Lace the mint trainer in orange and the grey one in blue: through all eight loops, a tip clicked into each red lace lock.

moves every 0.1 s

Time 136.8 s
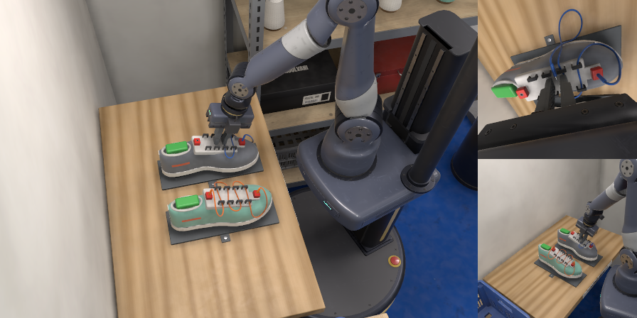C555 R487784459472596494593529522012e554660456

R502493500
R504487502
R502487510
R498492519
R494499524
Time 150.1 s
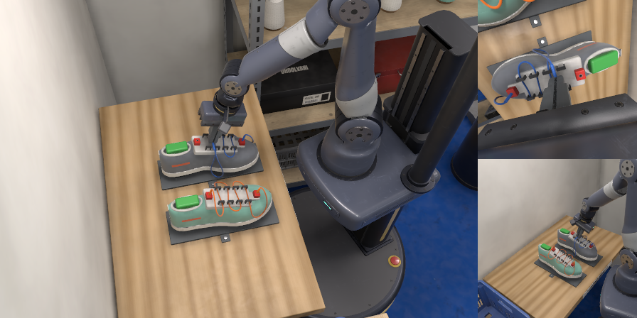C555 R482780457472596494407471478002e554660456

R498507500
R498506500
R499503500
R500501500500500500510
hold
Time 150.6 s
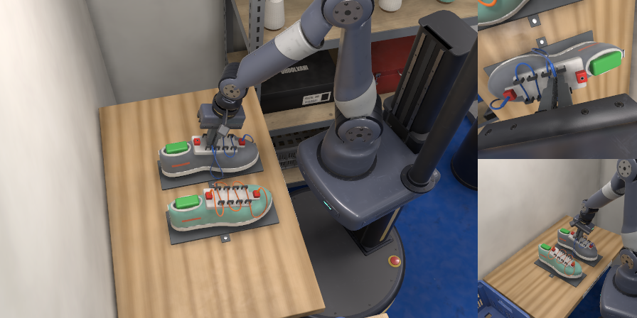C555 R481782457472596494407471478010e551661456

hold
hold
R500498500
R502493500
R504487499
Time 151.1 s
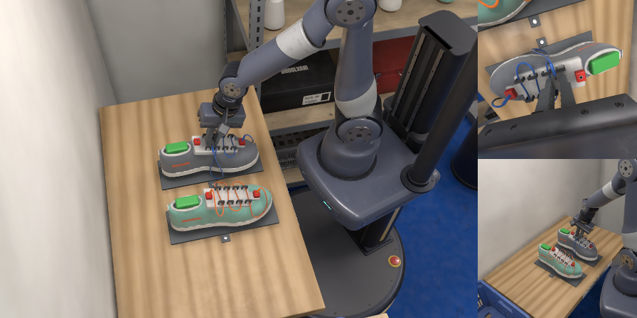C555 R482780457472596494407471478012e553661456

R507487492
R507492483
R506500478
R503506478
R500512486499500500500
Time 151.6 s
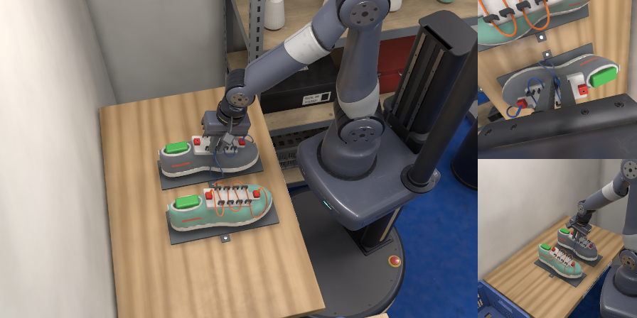C555 R484779448472596494407471478012e557660453

R496514496
R497510501
hold
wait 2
R500500501
hold
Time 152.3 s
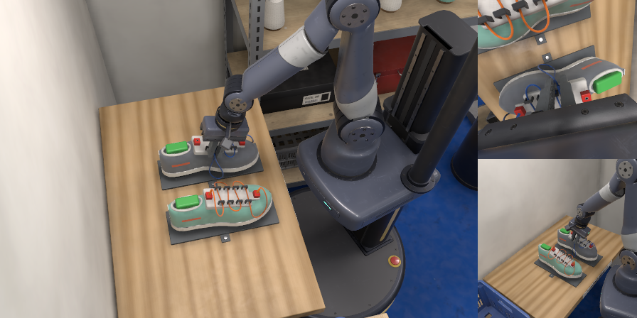C555 R483783448472596493407471478012e553660453

hold
R500500501500500500488
hold
hold
R499500501
R499500500
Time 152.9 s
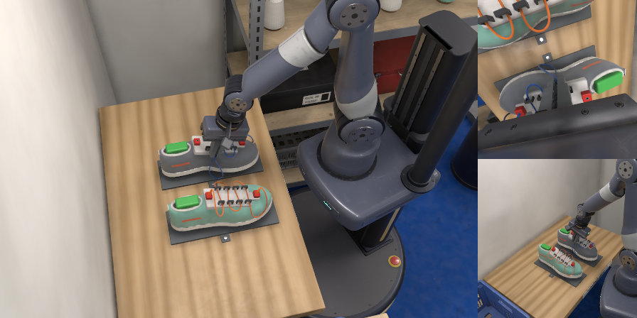C555 R484783448472596493407471478004e553660453

R501499492
R503498483
R504498481
R502498484
R496498491
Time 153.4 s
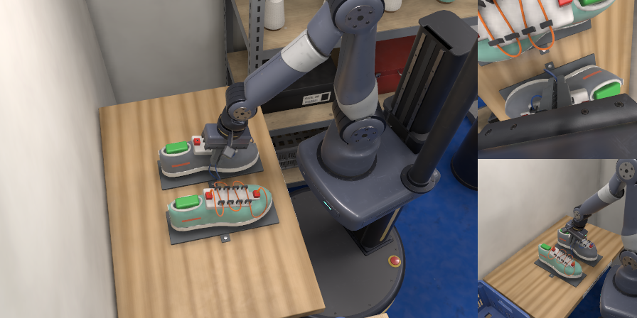C555 R485782441472596494407471478004e554660451

R491497498
R491498509
R494500517
R496500520
R496500519
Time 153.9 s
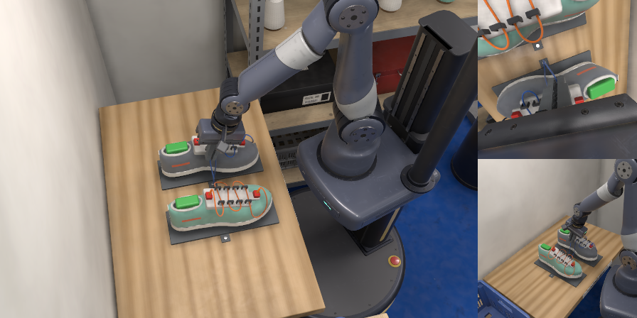C555 R481782446472596493407471478004e552661453

R498500512
R499501504501500500510
R500500501501500500508
R500500500
hold
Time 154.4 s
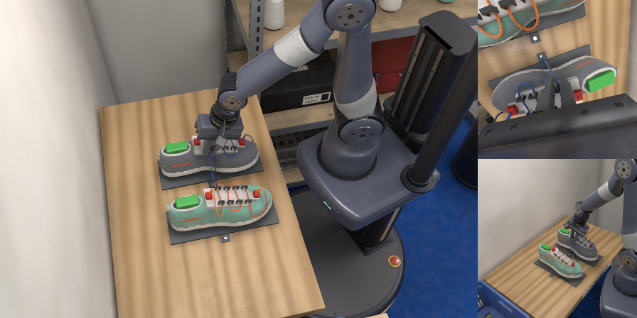C555 R480782448472596494407471478012e551661453

R501498500
R504491499
R506484499
R504484507
R499490515
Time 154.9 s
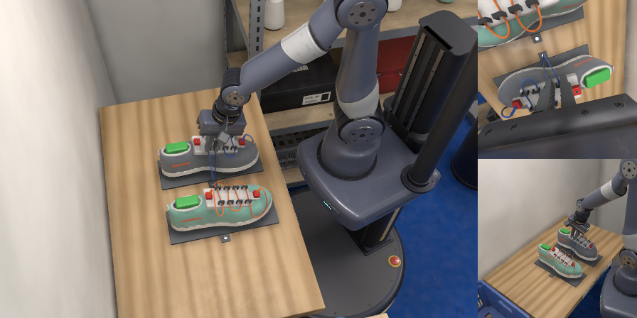C555 R482777449472596494407471478012e557660454

R495499520
R493507519
R494514510
R495516498
R498511495
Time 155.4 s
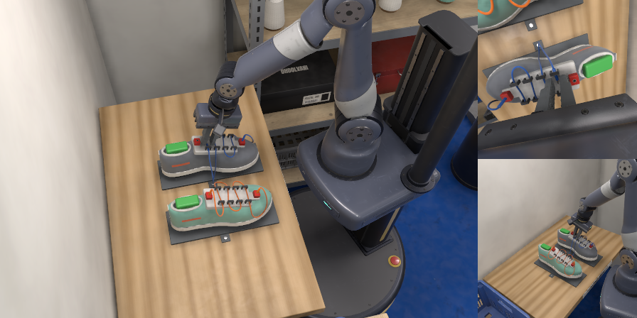C555 R479780456472596494407471478012e551661455

R499504498
hold
hold
R500500500500500500488
hold
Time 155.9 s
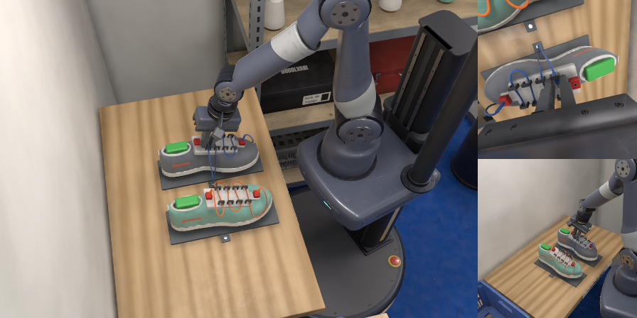C555 R479782455472596494407471478008e550661455

hold
hold
R500500501
R499500508
R497500514
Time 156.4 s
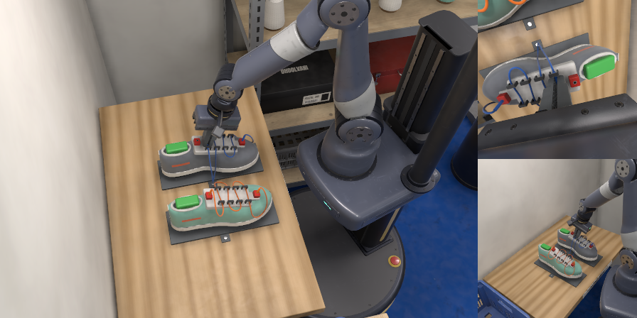C555 R478782457472596494407471478004e549661456

R497500512
R499500504500500500510
R501500501500500500508
hold
hold
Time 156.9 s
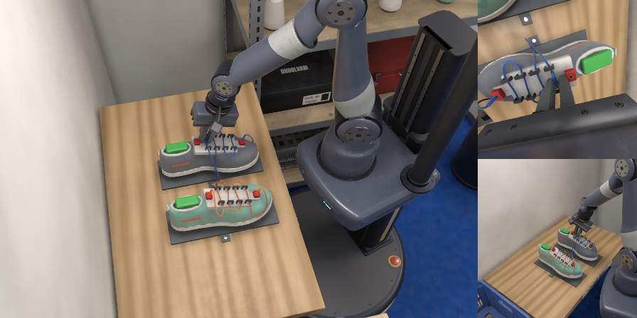C555 R477782458471596493407471478011e549662457

R504501500
R505501493
R507501487
R504500489
hold
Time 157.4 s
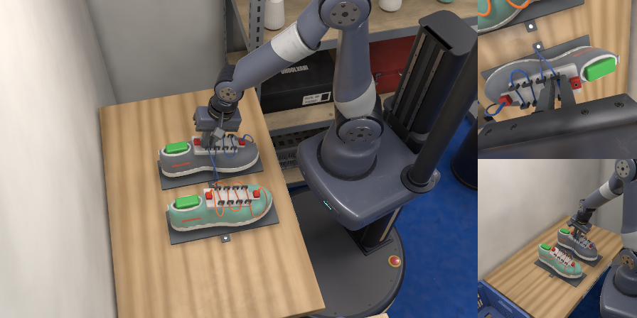C555 R479782455472596494407471478012e550661455

hold
R500499500500500500488
hold
hold
hold
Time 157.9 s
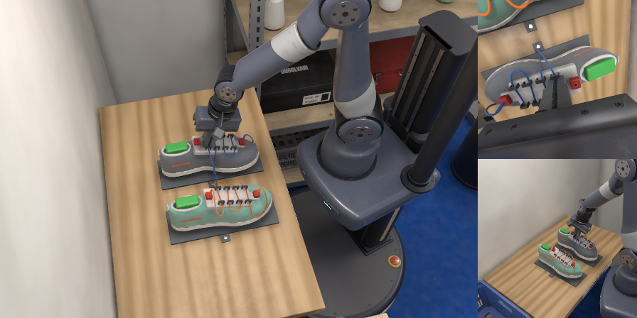C555 R479782455472596494407471478005e550661455

R500500501
R498500508
R496500514
R497500511
R500500504
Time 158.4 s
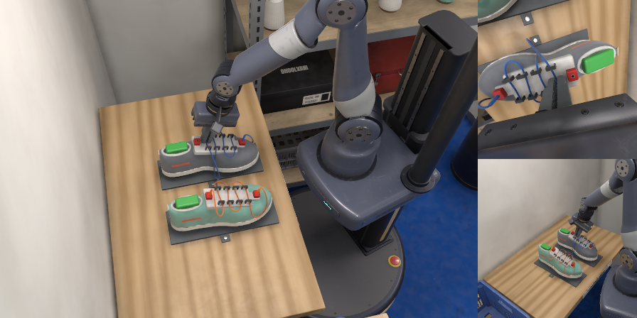C555 R478782459472596493407471478004e549662457

hold
hold
hold
R500500501500500500510
R500500501500500500508
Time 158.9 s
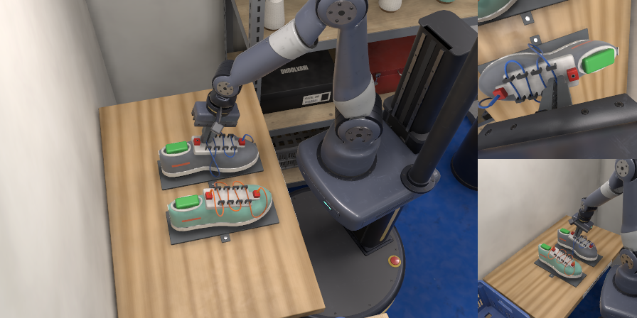C555 R478782459472596494407471478004e549661457

hold
R501500501
R501499501
R504492500
R506483499
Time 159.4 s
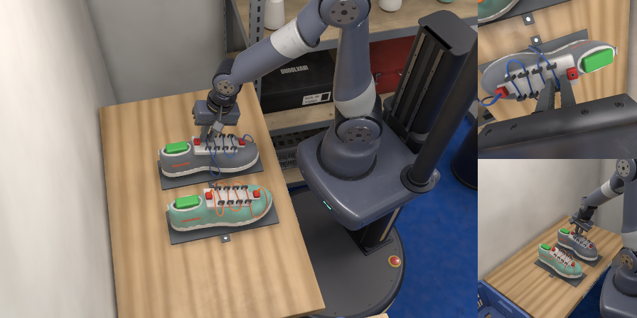C555 R478780459472596494407471478012e550661456

R505482505
R501488515
R496498521
R493506521
R493513512
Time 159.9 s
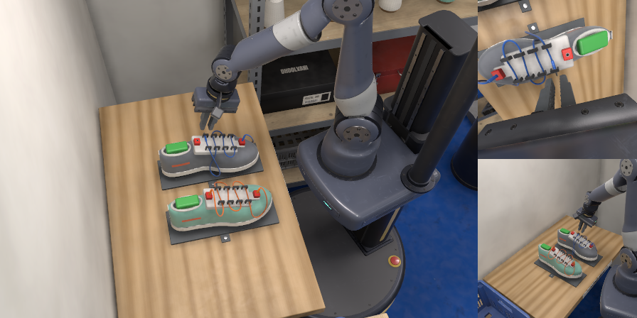C555 R478777466472596493407471478012e552661458

R494517501
R497513496
R499505497500500500488
hold
hold
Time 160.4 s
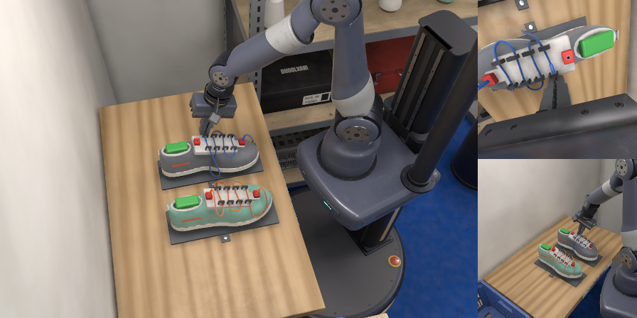C555 R476782466472596493407471478003e547662459

hold
R501500501
R500500505
R498499510
R497498515
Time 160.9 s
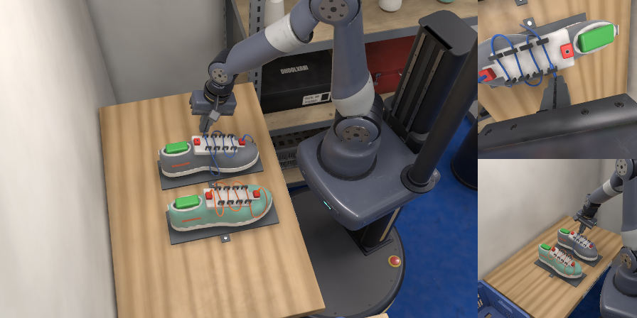C555 R476782468472596493407471478002e547662460

R497498517500501500500
R500495519498510500500
R504492520494521499500
R507487519491528498500
R509484515491532498500
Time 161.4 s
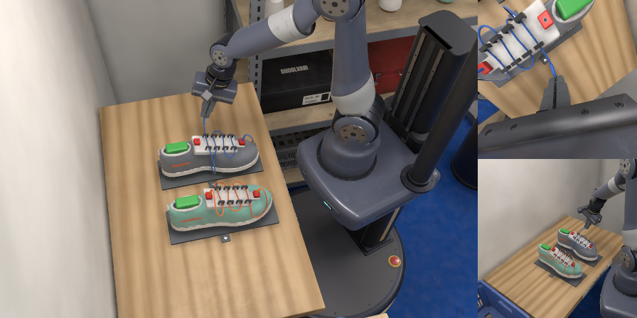C555 R477777478472596493405473512002e549662462

R510481509490534498500
R510480505490534497500
R509479501490534497500
R508477498490535497500
R508477496489535498500
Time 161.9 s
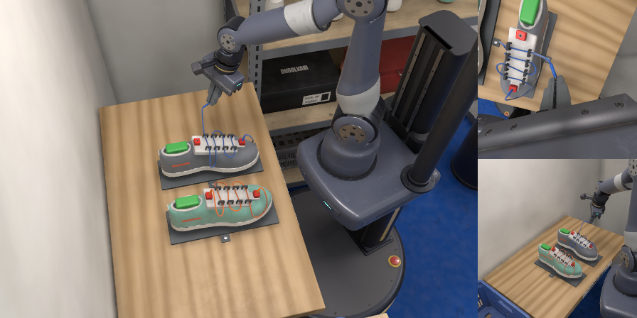C555 R482766480472596494432484571002e560659459

R507477496489535498500
R506477495489534497500
R505477494490534497500
R505491492489535498500
R505509489489536498500
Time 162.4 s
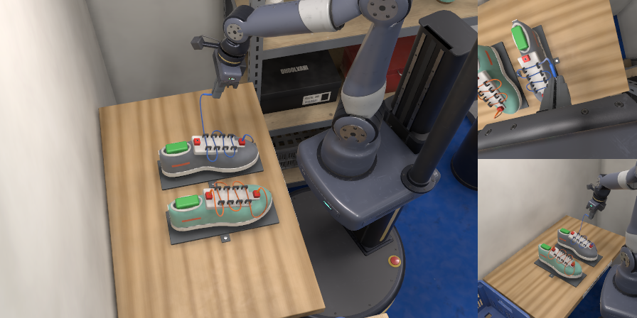C555 R485758476471596494489503599002e570658455

R505519488489537497500
R504520488489537497500
R502519488488537498500
R500518486488537498500
R498518485489537497500
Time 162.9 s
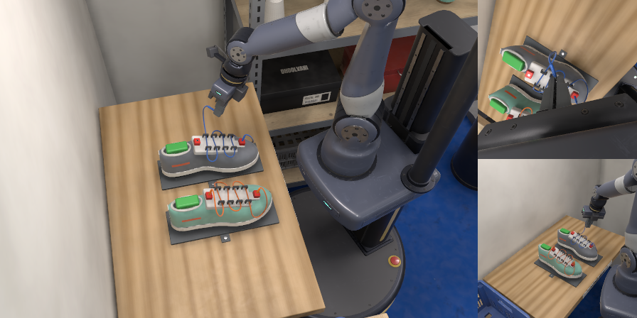C555 R486768469472596494555522581002e566658456

R497517484489537497500
R495516484489537498500
R493514483489536498500
R493514483490530498500
R494512484493522499500
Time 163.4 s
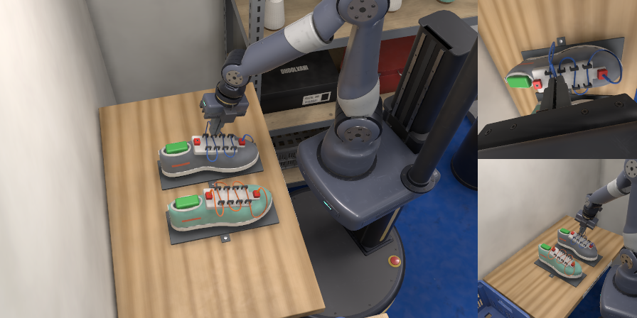C555 R483776461472596494590529533002e559659456

R497507489496512499500
R499502496498505500500
R500500500
hold
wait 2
R499503500
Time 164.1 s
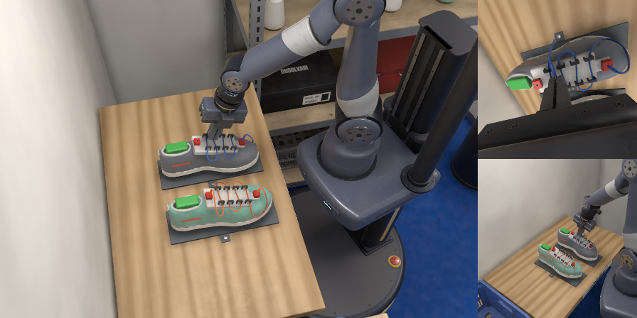C555 R482778458471596493593529522002e557660456

R498506500
R498508499
R498507499
R498507500
R498506500
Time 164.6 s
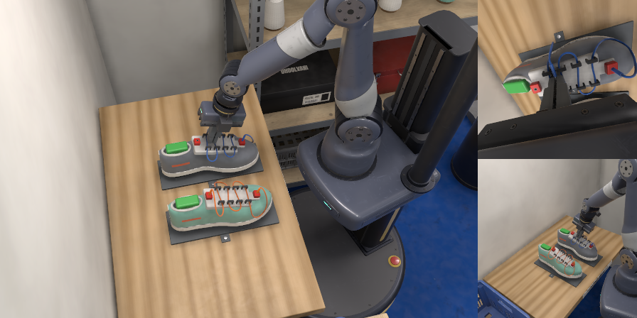C555 R481781458471596493593529522002e552661456

R499503500
R500501500500500500510
hold
hold
hold
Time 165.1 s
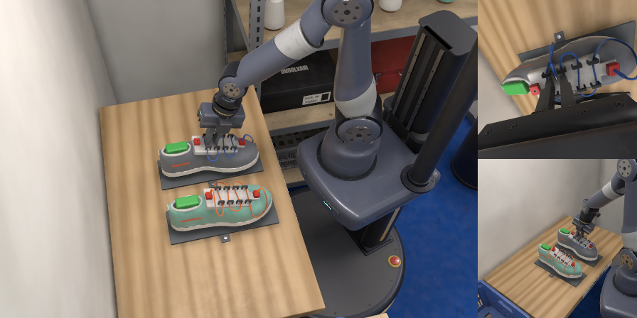C555 R481782458471596493593529522012e551661456

R501499500
R503492501
R504486502499499499500
R503489506490496497500
R500496509479493495500
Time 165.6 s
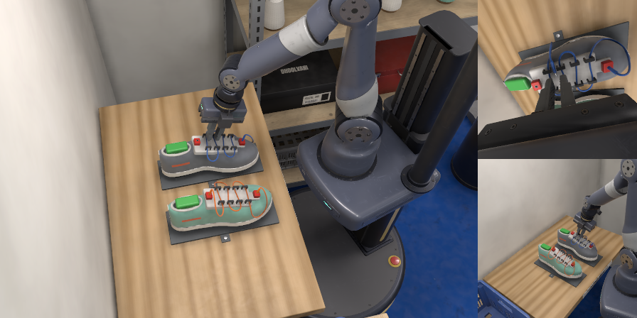C555 R482779458473596491593529522012e554660457

R496499511472492494500
R495500512468490493500
R495502513466489493500
R496504511469490494500
R498505507477492495500
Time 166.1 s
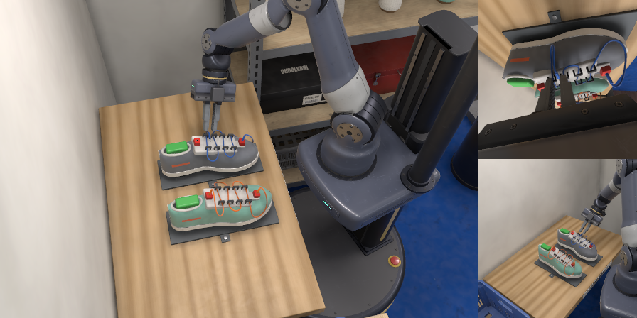C555 R480779465492575434593529521012e533671477

R500503503488496497500
hold
R501499499
hold
hold
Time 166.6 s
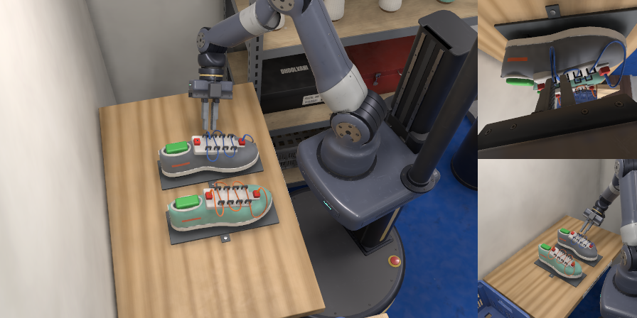C555 R480780466496568426593529522012e528675481

R500503499
R500507498
R499508497
R499507497
R499504498
